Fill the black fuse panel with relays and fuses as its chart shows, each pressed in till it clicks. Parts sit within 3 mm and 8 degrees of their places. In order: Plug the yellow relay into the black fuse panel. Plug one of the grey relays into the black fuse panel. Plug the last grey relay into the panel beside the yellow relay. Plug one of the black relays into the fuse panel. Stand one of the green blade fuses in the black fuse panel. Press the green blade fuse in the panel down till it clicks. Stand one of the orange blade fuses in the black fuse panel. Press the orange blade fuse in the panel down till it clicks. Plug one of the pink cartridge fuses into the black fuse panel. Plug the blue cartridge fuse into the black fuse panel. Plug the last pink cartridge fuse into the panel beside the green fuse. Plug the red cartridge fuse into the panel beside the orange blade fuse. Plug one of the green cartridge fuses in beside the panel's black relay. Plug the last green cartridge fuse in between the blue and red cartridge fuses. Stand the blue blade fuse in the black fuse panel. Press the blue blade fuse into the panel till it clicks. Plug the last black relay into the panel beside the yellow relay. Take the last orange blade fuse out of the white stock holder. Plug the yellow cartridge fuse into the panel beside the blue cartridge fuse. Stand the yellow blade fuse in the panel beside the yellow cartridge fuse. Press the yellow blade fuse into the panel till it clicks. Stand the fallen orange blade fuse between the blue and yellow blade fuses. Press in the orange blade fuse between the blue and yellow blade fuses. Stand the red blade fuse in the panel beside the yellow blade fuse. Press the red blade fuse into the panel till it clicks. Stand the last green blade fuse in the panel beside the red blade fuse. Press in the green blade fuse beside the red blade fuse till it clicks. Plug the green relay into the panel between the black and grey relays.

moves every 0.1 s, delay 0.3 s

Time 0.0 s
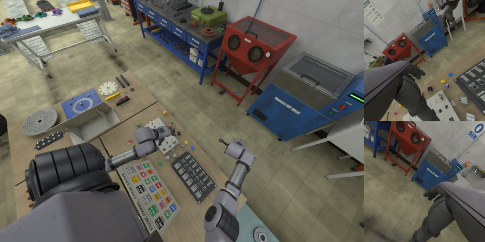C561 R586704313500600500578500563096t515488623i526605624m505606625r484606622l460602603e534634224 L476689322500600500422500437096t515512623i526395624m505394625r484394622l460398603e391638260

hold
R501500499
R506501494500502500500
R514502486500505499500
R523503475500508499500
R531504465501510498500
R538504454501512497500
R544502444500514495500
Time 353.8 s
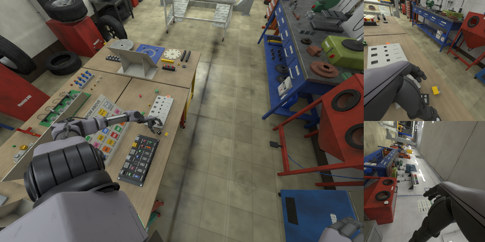C560 R627627216595530498518448584096t515488623i526605624m505606625r484606622l460602603e553626118 L453712350545575452455472415071t515495625i524411626m505408625r489460566l473462559e383619300

L501502498501485513500t500498500i500505500m500505500
L501502499502484513500t500497500m500504500
L501501499503484512500t500496499i500504499
L501501499504484511500t500501500i500501500m500501500
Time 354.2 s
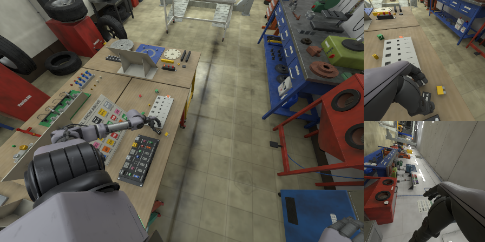C560 R627627216595530498518449584096t515488623i526605624m505606625r484606622l460602603e553626118 L453713350539582458480463409046t515483625i523423626m505422625r489460566l473462559e382623294

L501501498505484511500t500499500i500499500
L500501497505484511500i500499500
L501500497504484511500
L500500497504484511500
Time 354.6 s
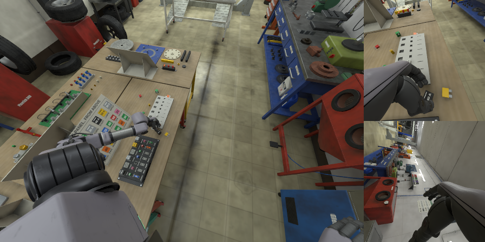C560 R627627216595530498518449584096t515488623i526605624m505606625r484606622l460602603e553626118 L453713351533589468504465406040t515481624i523427625m505425625r489460566l473462559e386631286

L501500497505485511500
L500500496505484511500
L500500496505484511500
L500500496504485510500
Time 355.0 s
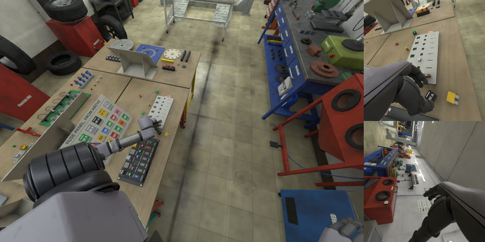C560 R627627216595530498518448584096t515488623i526605624m505606625r484606622l460602603e553626118 L453713350524596482534475409040t515481624i523426625m505425625r489460566l473462559e394641278

L501500496504485510500
L501499497504486510500
L501499497503489508500
L500500498503492506500
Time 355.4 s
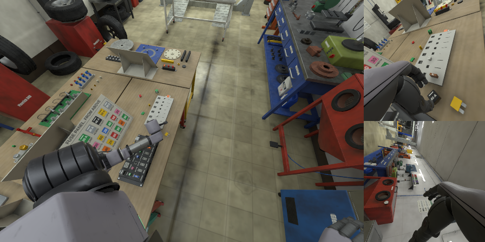C560 R627627216595530498518449584096t515488623i526605624m505606625r484606622l460602603e552626118 L453713349512599494557488419040t515480624i523426625m505425625r489460566l473462559e406649271

hold
hold
L500500500
hold
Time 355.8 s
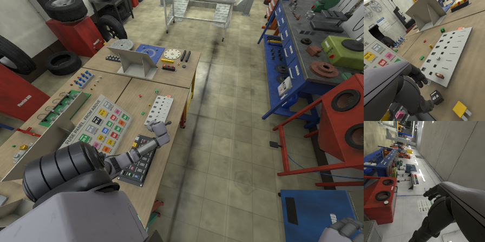C560 R627627216595530498518448584096t515488623i526605624m505606625r484606622l460602603e552626118 L452713348501600500570499429040t515480624i523426625m505425625r489460566l473462559e416653268

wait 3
L503510500500497500500
L505519500499494500500
L505523500
L501521501
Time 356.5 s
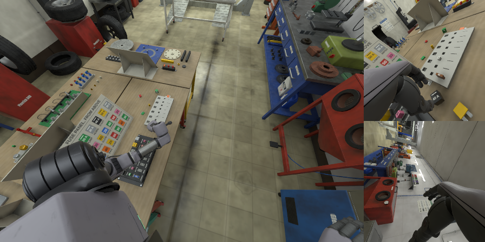C560 R627627216595530498518448584096t515488623i526605624m505606625r484606622l460602603e553626117 L452713348500600500571500430040t515480624i523426625m505425625r489460566l473462559e417654268

L499518500
L500513500
L500508500
L500505500
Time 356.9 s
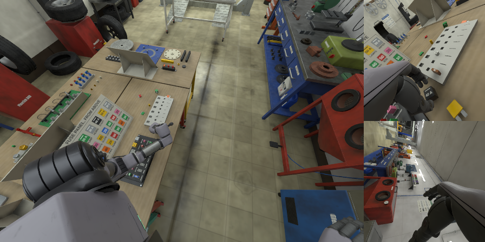C560 R627627216595530498518448584096t515488623i526605624m505606625r484606622l460602603e552626118 L454722348500600499575499433040t515480624i523426625m505425625r489460566l473462559e422655269

hold
L500501500
Lt500498500i500502500m500502500
Lt500495500i500505500m500505500
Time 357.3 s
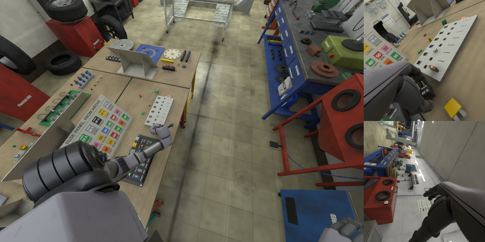C560 R627627216595530498518448584096t515488623i526605624m505606625r484606622l460602603e553626118 L454726348500600499574499433040t515480624i523426625m505425625r489460566l473462559e424656269

Lm500505500
Lt500496500i500505500m500505500
Lt500496500i500505500m500505500
Lt500496500i500505500m500505500
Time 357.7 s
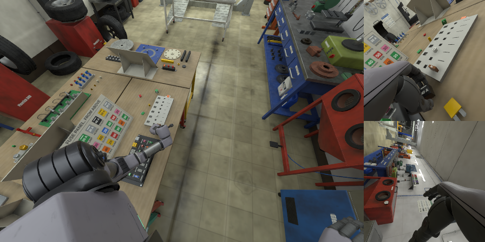C560 R627627216595530498518448584096t515488623i526605624m505606625r484606622l460602603e553626118 L454726348500600499574499433034t515477624i523429625m505429625r489460566l473462559e424656269

Lt500496500i500505500m500505500
Lt500495499i500502499m500502499
Lt501484495i499507498m500506497r500500498l500500498
Lt503474491i499511496m500511495r500500497
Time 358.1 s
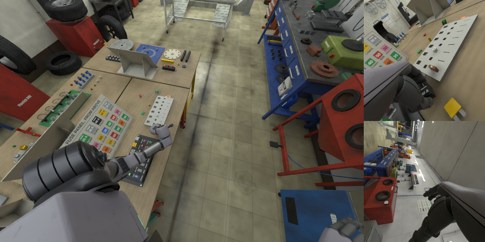C560 R627627216595530498518448584096t515488623i526605624m505606625r484606622l460602603e553626117 L454726348500600499574499433026t515474625i522434626m505434626r489460566l473462559e424656269

Lt503473490i499513496m500513495r500500497l500500497
L500498500t503473490i499515495m500514494r500500497
L500496500r500500497l500500498
L500493500r500500497l500500498
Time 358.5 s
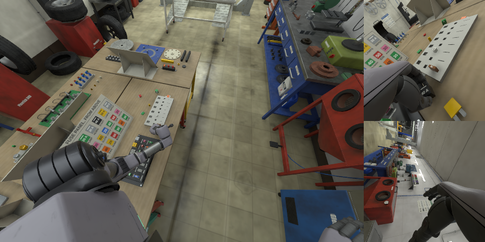C560 R627627216595530498518449584096t515488623i526605624m505606625r484606622l460602603e553626118 L454726348500600499574499433023t515472624i522434625m505434625r489460563l473462558e424655269

L500490500r500499497l500500498
L500485500
L500481500r500499498l500499498
L500480500
